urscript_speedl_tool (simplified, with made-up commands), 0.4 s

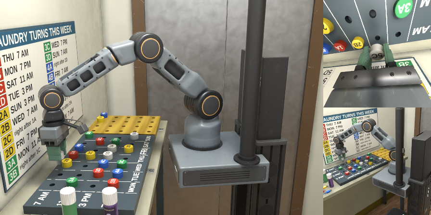R -340 445 955, 0 100 0, -9 0 -100, 32. Base. Camera 540, 0 29 96, 100 2 0

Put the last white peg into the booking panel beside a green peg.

speedl(in_tool([0.002, 0.138, 0.021, 0.00, 0.00, 0.00]), a=5)
rq_move(254)
set_base([0.000, 0.000, 0.000])
